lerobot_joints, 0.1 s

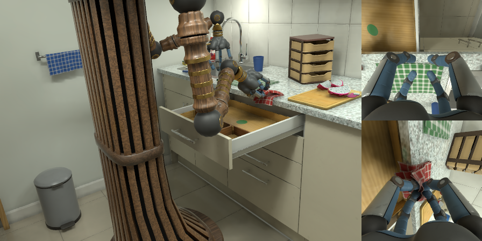R joints -81 -9 44 119 -26 -69 83, 646 -40 942, 82 0 -58, 41 -70 58, 7, tips 0 -15 174, 10 0 171, 3 11 171, -10 -3 171. L joints 57 51 -73 108 55 -114 -8, 638 315 1028, 0 0 -100, -71 71 0, 50, tips 0 35 179, 35 0 179, 0 -35 179, -34 0 179. Torso joints 455. Base. Camera -528 -1170 1413, 47 81 -35, 84 -53 -8
{"right_j1.pos": -80.5, "right_j2.pos": -9.4, "right_j3.pos": 44.5, "right_j4.pos": 119.5, "right_j5.pos": -26.5, "right_j6.pos": -68.6, "right_j7.pos": 83.4, "right_grip.pos": 4, "right_thumb_x.pos": 0.0, "right_thumb_y.pos": -15.3, "right_thumb_z.pos": 173.6, "right_index_x.pos": 10.1, "right_index_y.pos": -0.4, "right_index_z.pos": 170.8, "right_middle_x.pos": 2.5, "right_middle_y.pos": 11.2, "right_middle_z.pos": 170.9, "right_ring_x.pos": -10.3, "right_ring_y.pos": -2.8, "right_ring_z.pos": 170.7, "left_j1.pos": 57.3, "left_j2.pos": 51.4, "left_j3.pos": -72.8, "left_j4.pos": 108.3, "left_j5.pos": 55.3, "left_j6.pos": -114.3, "left_j7.pos": -7.8, "left_grip.pos": 25, "left_thumb_x.pos": 0.0, "left_thumb_y.pos": 34.5, "left_thumb_z.pos": 179.2, "left_index_x.pos": 34.6, "left_index_y.pos": 0.2, "left_index_z.pos": 179.0, "left_middle_x.pos": 0.1, "left_middle_y.pos": -34.6, "left_middle_z.pos": 179.0, "left_ring_x.pos": -34.3, "left_ring_y.pos": 0.1, "left_ring_z.pos": 178.8, "t1.pos": 454.9, "forward.pos": 0.0, "left.pos": 0.0, "turn_left.pos": 0.0}

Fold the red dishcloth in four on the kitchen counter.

{"right_j1.pos": -80.6, "right_j2.pos": -9.2, "right_j3.pos": 44.2, "right_j4.pos": 119.4, "right_j5.pos": -27.2, "right_j6.pos": -68.6, "right_j7.pos": 84.0, "right_grip.pos": 0, "right_thumb_x.pos": 0.0, "right_thumb_y.pos": 0.7, "right_thumb_z.pos": 163.6, "right_index_x.pos": -9.9, "right_index_y.pos": -0.4, "right_index_z.pos": 156.7, "right_middle_x.pos": 0.0, "right_middle_y.pos": -9.8, "right_middle_z.pos": 156.7, "right_ring_x.pos": 9.6, "right_ring_y.pos": 0.2, "right_ring_z.pos": 156.7, "left_j1.pos": 57.3, "left_j2.pos": 51.4, "left_j3.pos": -72.8, "left_j4.pos": 108.3, "left_j5.pos": 55.3, "left_j6.pos": -114.3, "left_j7.pos": -7.8, "left_grip.pos": 25, "left_thumb_x.pos": 0.0, "left_thumb_y.pos": 34.6, "left_thumb_z.pos": 179.2, "left_index_x.pos": 34.7, "left_index_y.pos": 0.2, "left_index_z.pos": 178.9, "left_middle_x.pos": 0.1, "left_middle_y.pos": -34.7, "left_middle_z.pos": 179.0, "left_ring_x.pos": -34.4, "left_ring_y.pos": 0.1, "left_ring_z.pos": 178.7, "t1.pos": 454.9, "forward.pos": 0.0, "left.pos": 0.0, "turn_left.pos": 0.0}
